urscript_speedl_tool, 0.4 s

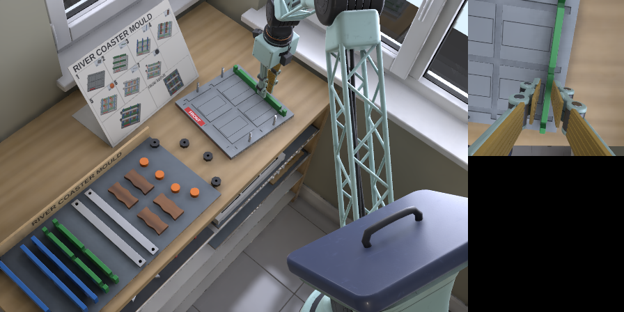R 237 1415 1230, -1 100 0, 75 1 66, 21. Camera 2289, 8 83 56, 100 -9 0

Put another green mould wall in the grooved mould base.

speedl(in_tool([-0.031, -0.199, -0.036, -0.01, -0.01, -0.04]), a=5)
rq_move(225)
